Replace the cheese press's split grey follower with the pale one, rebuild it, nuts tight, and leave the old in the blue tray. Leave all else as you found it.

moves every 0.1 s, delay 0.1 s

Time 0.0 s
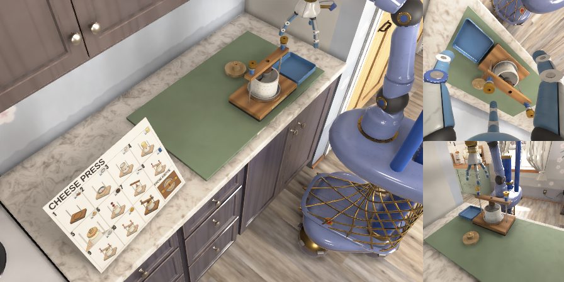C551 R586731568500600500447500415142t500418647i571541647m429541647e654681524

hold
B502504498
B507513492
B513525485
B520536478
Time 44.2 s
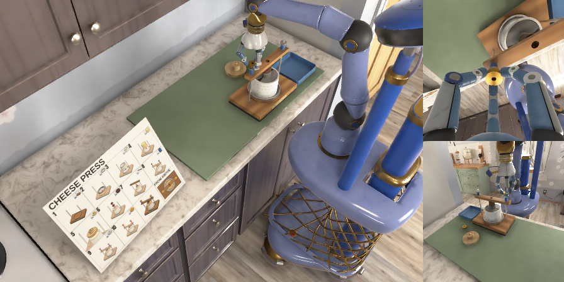C551 R536741535500600500598500479027t500479646i519511645m481510645e606680492

R500500500500491500500
R500500500500488500500
R500500500500486500500
R500499500500485500500t500510496i490492495m513495494
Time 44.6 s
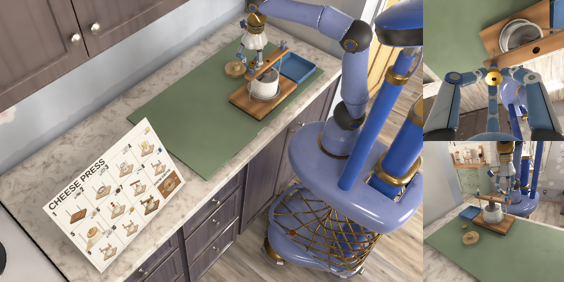C551 R536741535501600500600499494027t500480645i518512645m480509645e606680493

R500499500500485500500t500511495i488489493m516495492
R500500500500484501500t500513494i487487492m518495491
R500500500500483501500t500513494i487486492m520495491
R500499500500483500500i489484492m520497491
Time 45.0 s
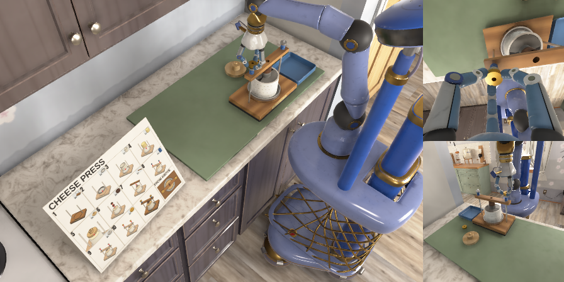C551 R536741535500600500599500517026t500480645i516514645m480507645e606680493

R500499499500482500500
R501499499500481500500i491482492m521500491
R501499499500479500500
R500499500500479500500i491481492m522500491
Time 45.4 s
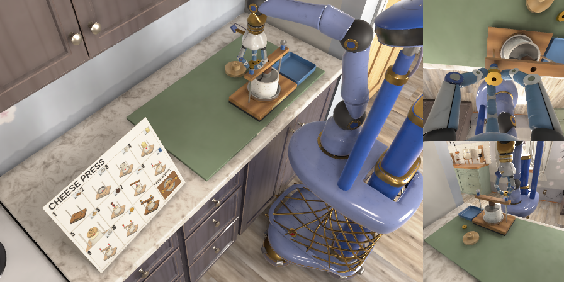C551 R536741535500600501591500542026t500480645i516514645m480507645e606680493

R500499500499477500500
R500500501500476500500i487484491m518496492
R499500501500484500500i484487490m516494492
hold
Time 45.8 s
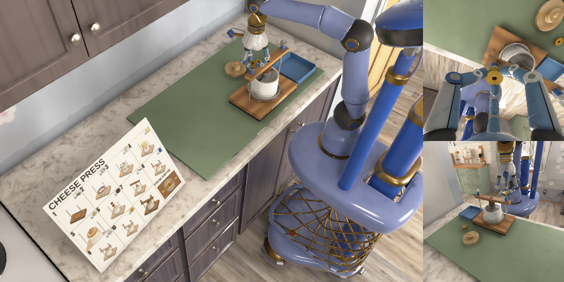C551 R536741534500600500572499569026t500480645i521509645m484511645e607680493

hold
hold
R500499501500477501500i484489492m514494493
R502499500500454501500
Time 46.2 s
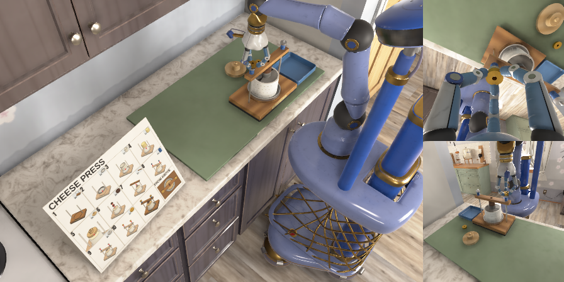C551 R536741534500600500568500573026t500480645i521510645m484511645e606680493

R502499501500445500500t500512495i485489492m513494494
R501499501500444500500
R501500502500444500500
R501500502500444501500
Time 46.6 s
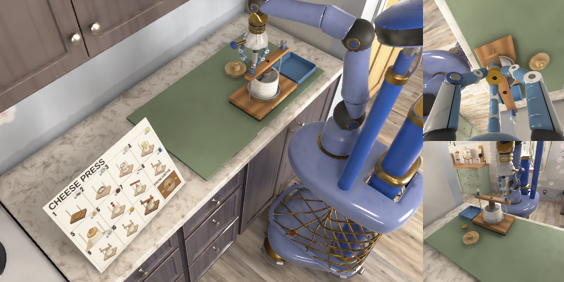C551 R537741535500600500494500600026t500480645i521510646m484511645e608680494

R500499502500444500500
R500499501500444500500
R499500501500444500500t500511495i484490491m511495494
R499500501500443501500
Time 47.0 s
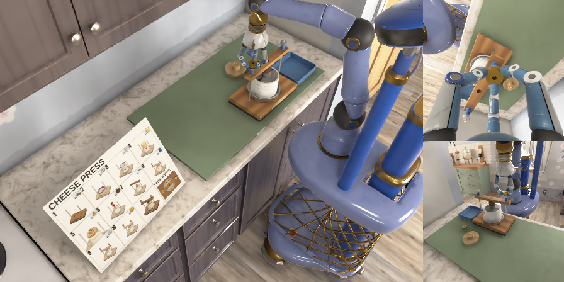C551 R537740535500600500422500563026t500480646i521510646m484511645e608680494

R499499501500444500500
R499499501501444500500
R498500501501444501500
R498499500500444501500e497500498
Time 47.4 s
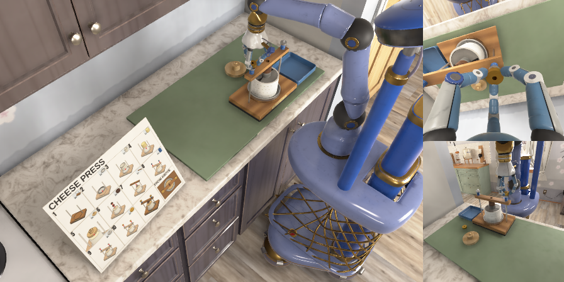C551 R536741535500600500401500484026t500480646i521511645m483510645e607680495

R498499500500444500500
R498499499500443500500
R499499499500443501500
R499499499500444501500t500508496i488492494m509496496
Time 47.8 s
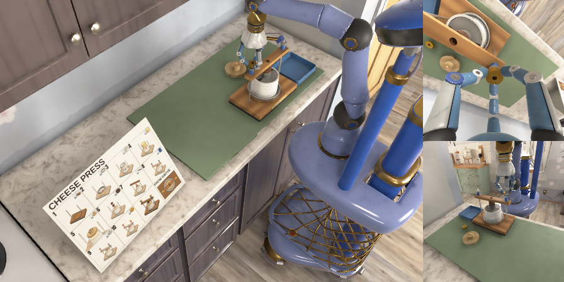C551 R536740535500600499445500417026t500480646i521511645m484510645e606680494

R499499498501444501500t500503499i496497499m503499499
R499499498501444500500t500499500i501500500m500501500
R500499498500443500500t500499500i501500500m499501500
R500500499500451500500t500499500i501501500m498501500
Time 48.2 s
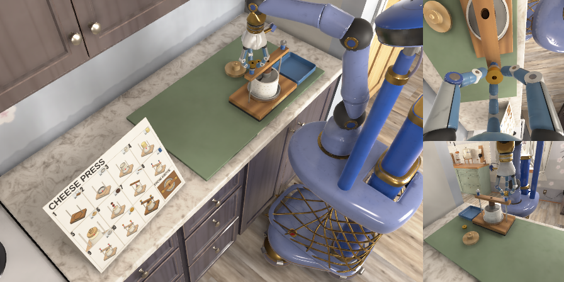C551 R535740535500600500525500403029t500478646i522512646m483511645e606680495

R502500500500492500500t500498500i502501500m498501500
R503500501500535500500t500493500i505502500m494503500
R502500501500556500500t500491500i505503500m494503501
R501500500500561500500t500494500i503502500m494503501
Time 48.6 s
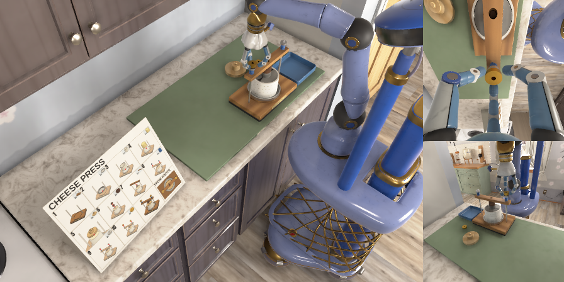C551 R536740535500600500519500402037t500473646i525513646m479513645e607680495

R500500500500561500500m496502501
R500500500500561500500i500501501
R500500500499561499500m498501501
R500500500499560499500
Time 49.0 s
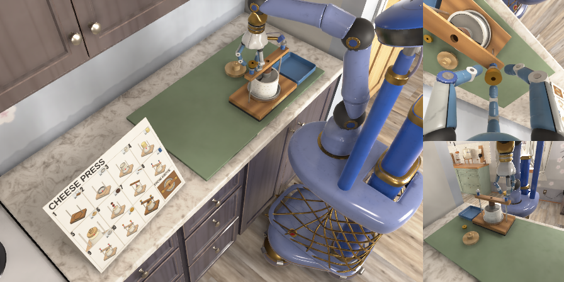C551 R536740535500600500435500424045t500469646i527515646m474515646e608680494

R500500500500561500500
R500500500500560500500
R501499500500560500500
R500500501500561499500e497501496
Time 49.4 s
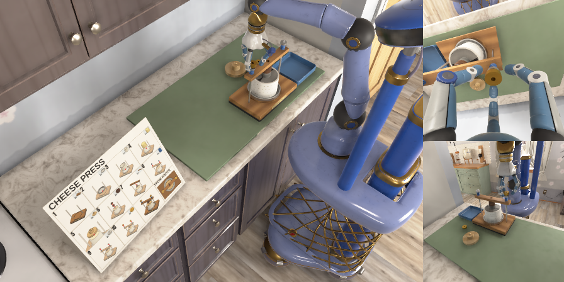C551 R536740535500600500400500503046t500469646i527516647m473515647e608680494

R500500500499561500500
R499500499500560500500
R501499501500560500500
R500500500500560500500
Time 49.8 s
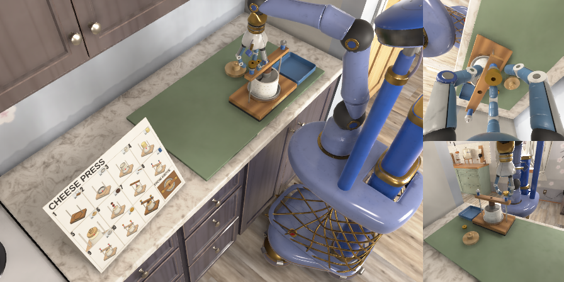C551 R536740535500600501441500581046t500469646i527516647m473515647e607680493

R500500500500560500500
R500500500500560500500
R500499500499561500500
R500500500499561500500t500502501i497498500m503498500
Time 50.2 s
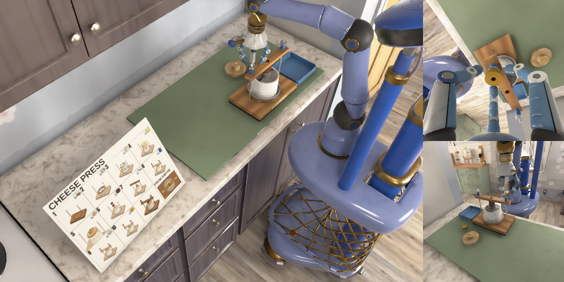C551 R536740535500600501526499597046t500469646i527516647m473515647e607680493

R500500500500560499500t500504501i495497500m505497500
R500500500500560499500t500504500
R500500500500560500500t500506500i495497500m505497500
R501500500500556500500t500506500i495497500m505497500
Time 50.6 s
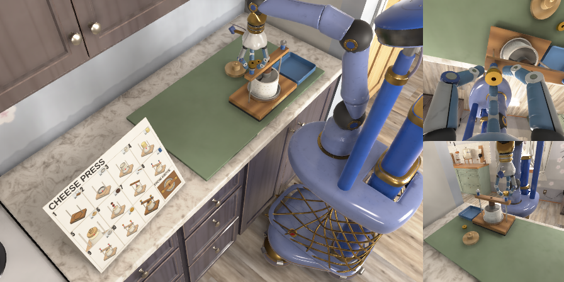C551 R536740535500600500592500540037t500473647i523513647m478513647e606680493

R501499500500535500500t500505500i495497500m505497500
R500499500500513500500t500506500i495497500m505497500
Rt500504498i496498498m504498498
Rt500509496i489494494m510493494
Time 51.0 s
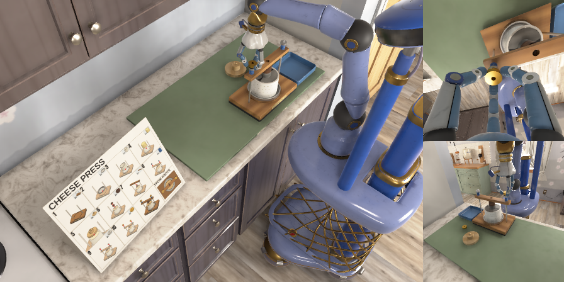C551 R536740535500600500600500498029t500478648i520511648m481511648e606680493

R500500500500496500500t500513493i482491490m516490490
R500500500500475500500t500514493i481490490m518489490
R500499500500453500500
R500499500500442500500
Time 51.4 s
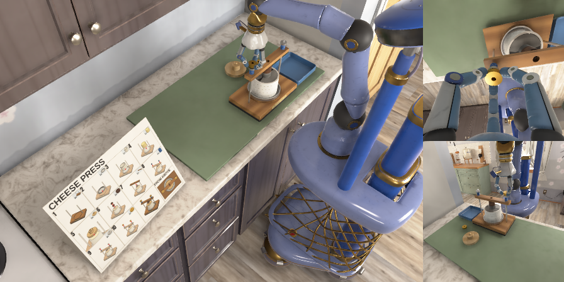C551 R536741535500600500597500523026t500479646i518511646m482510646e606680493

R501499500500439501500t500513494
R501499500500439501500
R500499500500439501500
R500499500500440500500
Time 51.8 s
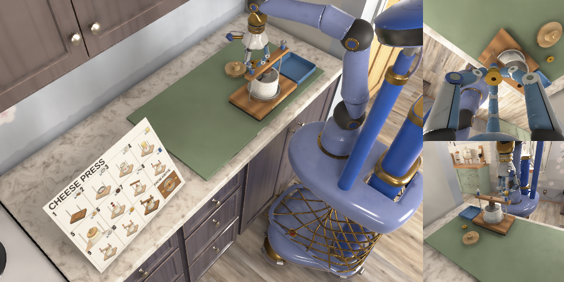C551 R536740535500600500544500590026t500479646i518511646m482510646e607680494

R500499500500440500500
R500499500500440501500
R500499500500439501500
R500499500500439500500
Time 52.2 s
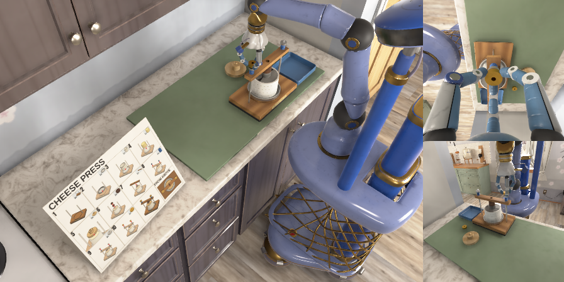C551 R536740535500600500457500590026t500479646i518511646m482510646e607680494

R500499500500439500500i483489490
R500499500500440501500
R500499500500440501500e499500497
R500499500500440500500
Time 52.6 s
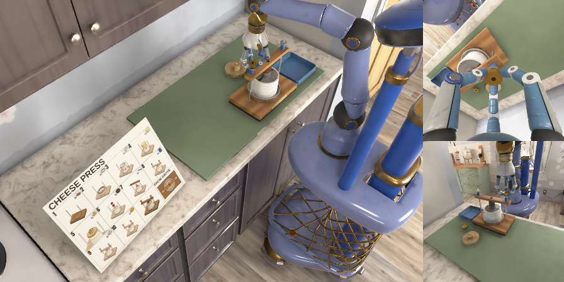C551 R536740535499600500403499523026t500479646i518511646m482510646e608680494

R500499500500439500500
R500499500500439500500
R500499500500440501500
R500499500500439501500
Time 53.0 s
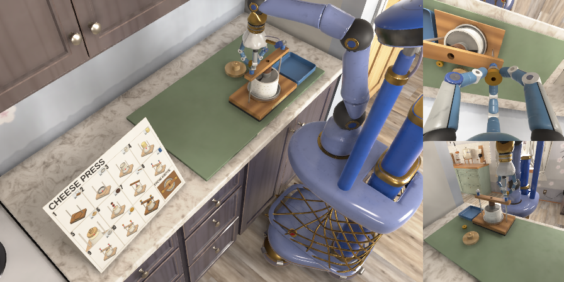C551 R536740535500600500422500438026t500479646i518510646m482510646e607680494

R500499500501440501500
R500499500501440500500
R500499500500439500500t500510496i487492493m514493493
R500499500500439500500t500504499i495497498m505498498
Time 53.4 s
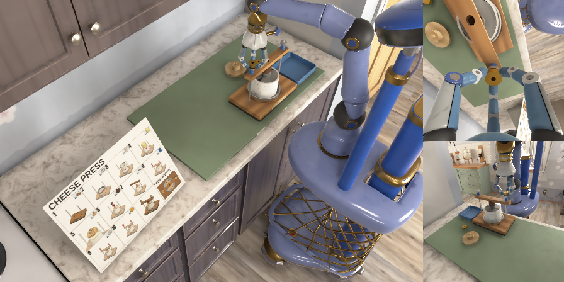C551 R536740535500600500500500400026t500479646i518510646m482510646e607680494

R500499500500448501500t500499500i501500500m499500500
R500499500500489500500t500499500i501501500m499500500
R501499500500534500500t500498500i501500500m499501500
R501499500500556500500t500498500i501501500m498501500
